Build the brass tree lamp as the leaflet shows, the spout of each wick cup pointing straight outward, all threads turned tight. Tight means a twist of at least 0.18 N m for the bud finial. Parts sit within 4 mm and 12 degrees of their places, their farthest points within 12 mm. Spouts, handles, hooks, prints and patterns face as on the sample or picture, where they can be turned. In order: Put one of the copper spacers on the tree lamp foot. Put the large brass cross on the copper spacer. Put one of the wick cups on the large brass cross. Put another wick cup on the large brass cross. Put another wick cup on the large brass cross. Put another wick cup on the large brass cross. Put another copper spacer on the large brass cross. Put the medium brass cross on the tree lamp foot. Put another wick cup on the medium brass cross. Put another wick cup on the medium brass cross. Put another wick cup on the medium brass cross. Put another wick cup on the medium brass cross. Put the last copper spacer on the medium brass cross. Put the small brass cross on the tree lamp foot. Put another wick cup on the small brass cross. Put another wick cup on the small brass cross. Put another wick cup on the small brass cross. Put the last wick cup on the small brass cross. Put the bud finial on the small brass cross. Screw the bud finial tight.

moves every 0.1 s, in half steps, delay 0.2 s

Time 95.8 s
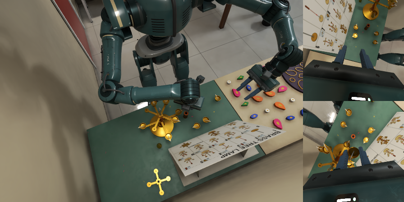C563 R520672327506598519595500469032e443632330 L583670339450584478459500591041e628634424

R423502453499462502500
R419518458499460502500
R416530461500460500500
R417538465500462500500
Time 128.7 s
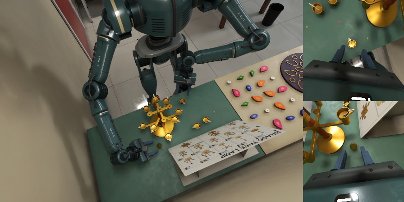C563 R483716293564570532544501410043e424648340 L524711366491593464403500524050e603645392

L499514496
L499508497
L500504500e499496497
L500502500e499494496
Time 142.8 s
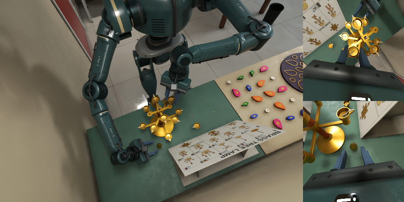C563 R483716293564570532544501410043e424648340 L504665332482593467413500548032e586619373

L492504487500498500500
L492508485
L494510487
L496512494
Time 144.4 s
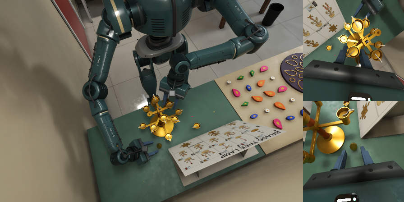C563 R483716293564570532544501410043e424648340 L502671329482593467412500548044e583622373

L503488503
L507470511
L521468518
L538490526497500501500
L558522528495500503506
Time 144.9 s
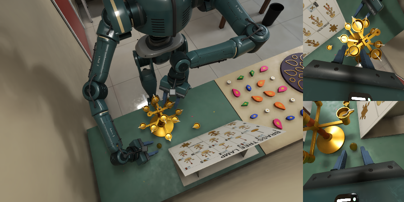C563 R483716293564570532544501410043e424648340 L503667331482593467412500548044e586620373

L570554530492502504500e579528548
L576574524492502506500e580534557
L578582514492502506500e572544562
L574586500492500504500e560546560
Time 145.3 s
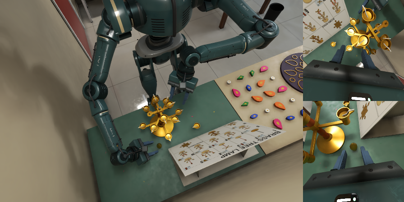C563 R483716293564570532544501410043e424648340 L515673336480591463412500548050e600625382

L570588488492500504500e547542556
L565590478492500504500e536538550
L563590471492502506500
L558588467492502504500
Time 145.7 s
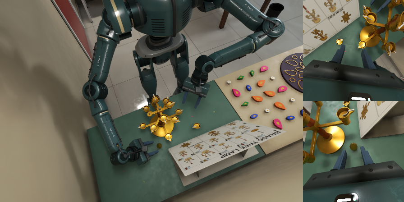C563 R483716293564570532544501410043e424648340 L530691335476588458413500549050e611634394

L549580468492500504500
L532566473
L518550479496500501500
L503532484
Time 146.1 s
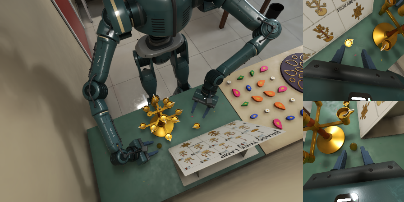C563 R483716293564570532544501410043e424648340 L541709329473585454413499549050e612641400

L499520491
L497510495
L499508497
L499504497
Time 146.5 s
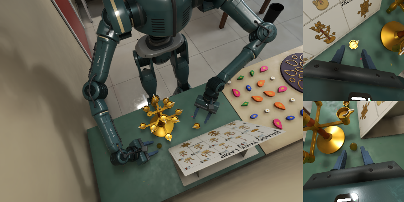C563 R483716293564570532544501410043e424648340 L542715326473584453413500550050e610644399

hold
hold
L500500500
hold
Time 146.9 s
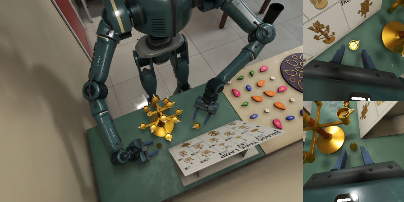C563 R483716293564570532544501410043e424648340 L542716326473584453413500550050e610644399

L497508495e494498492
L492524487
L487534481499498502500
L488538479
L489532482
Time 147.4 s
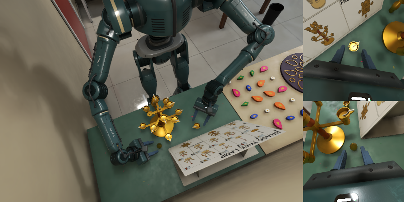C563 R483716293564570532544501410043e424648340 L540720324473584453413500549050e607646397

L492524485
L494514492
L499506496
hold
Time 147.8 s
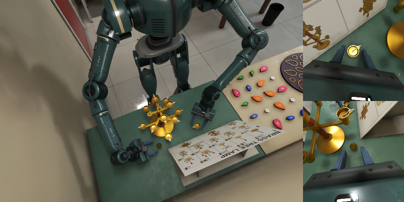C563 R483716293564570532544501410043e424648340 L539725320473584452413499549050e603649395

hold
L500500500500500500460
L500500500500500500460
L500500500500500500460
L500500500500500500460
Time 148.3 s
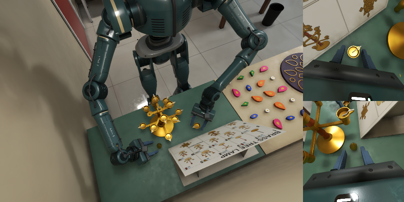C563 R483716293564570532544501410043e424648340 L539726320473584452413500549041e603649395

hold
hold
L497488501
L496466501
L489438501
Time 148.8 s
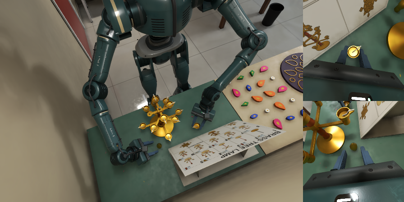C563 R483716293564570532544501410043e424648340 L539725320473584452413500549032e603648395

L478416501e513458486
L468402502
L462396500
L459396503
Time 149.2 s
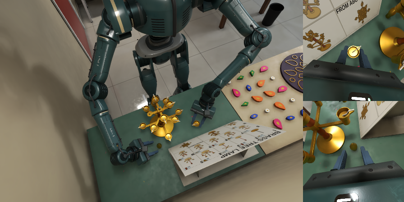C563 R483716293564570532544501410043e424648340 L536712321473583452413500549032e606641393

L461398504
L460398501e491448471
L460396501
L460396501
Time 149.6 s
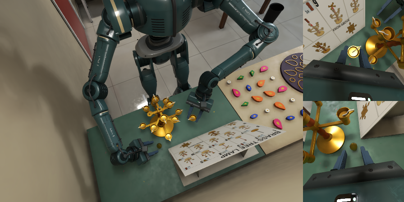C563 R483716293564570532544501410043e424648340 L528690321473584452413500549032e605632388

L459398503
L459398503
L455400502
L444410502
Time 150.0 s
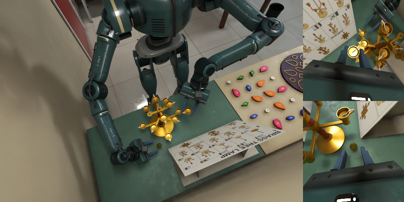C563 R483716293564570532544501410043e424648340 L519669322473584452413500549032e601622382

L429426503
L414458505e431468462
L403498505500498500500e418482462
L401530505e416506467
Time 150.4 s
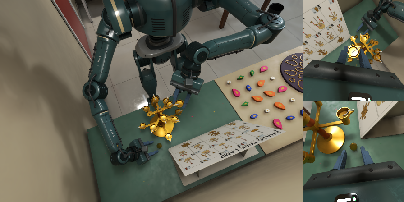C563 R483716293564570532544501410043e424648340 L507652323473584453413500549032e590613375

L408546505
L425546504
L446540503
L464528500
